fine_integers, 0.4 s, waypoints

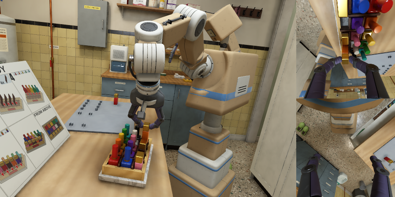R 279 50 1140, 0 0 -100, 0 100 0, 126, tips 0 -74 146, 0 74 147. L -56 658 982, 27 -37 -89, 81 59 0, 13, tips 0 14 146, 0 -15 146. Base. Camera -418 1071 1223, 64 -72 -27, -73 -68 10
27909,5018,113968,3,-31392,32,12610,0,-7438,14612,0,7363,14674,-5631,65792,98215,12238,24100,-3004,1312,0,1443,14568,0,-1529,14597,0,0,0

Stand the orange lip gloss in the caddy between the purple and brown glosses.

27888,5048,113967,8,-31404,27,12610,0,-7436,14613,0,7360,14675,-5548,65815,98014,12216,24213,-3022,0,0,-87,13894,0,752,13514,-4,1,2
